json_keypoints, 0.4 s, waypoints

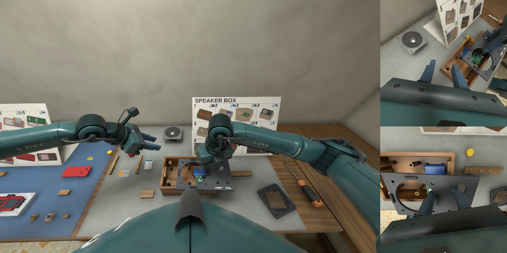R 359 -79 124, -1 1 -100, 26 -97 -1, 46. L 429 138 184, 35 -59 -73, -85 -52 2, 40. Base. Head 0 43. Camera 112 1 570, 73 0 -68, 0 -100 0
{"right": {"points": [360.9, -80.1, 244.3, 350.7, -47.6, 124.6, 367.6, -111.4, 124.0]}, "left": {"points": [387.2, 209.3, 271.1, 404.0, 122.8, 184.4, 454.7, 154.1, 183.5]}, "base": [0.0, 0.0, 0.000], "head": [0.001, 0.751]}

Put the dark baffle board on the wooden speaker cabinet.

{"right": {"points": [357.6, -71.7, 239.1, 348.6, -44.0, 119.3, 363.4, -98.2, 118.9]}, "left": {"points": [405.5, 266.8, 292.8, 448.5, 188.9, 206.9, 487.5, 234.1, 206.2]}, "base": [-0.2, -0.1, 0.000]}
